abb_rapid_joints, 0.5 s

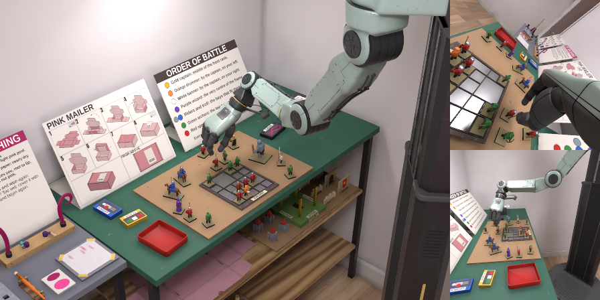R joints 58 30 58 43 -86 -106, 507 -413 89, 19 -10 -98, 74 67 8, 9, tips 19 37 149, 21 76 150, 8 53 89, -13 48 80. Torso joints 779. Base. Camera 287 1518 1370, 8 -83 -55, -100 -9 -1
MoveAbsJ [57.9,29.7,57.7,42.8,-85.5,-106.2], vmax, fine, tool0;
g_MoveTo 8.7;
Set_thumb [19.1,36.6,148.6];
Set_index [20.7,75.8,149.7];
Set_middle [7.9,53.0,89.0];
Set_ring [-13.3,48.3,79.5];
Set_torso [779.4];
Set_base [0.0,0.0,0.0];

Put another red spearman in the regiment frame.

MoveAbsJ [57.9,30.4,53.0,43.1,-82.5,-109.0], vmax, fine, tool0;
g_MoveTo 9.3;
Set_thumb [19.1,35.6,148.6];
Set_index [20.4,75.6,149.6];
Set_middle [7.8,53.0,89.2];
Set_ring [-13.3,48.1,79.0];
Set_base [-0.1,0.0,0.0];
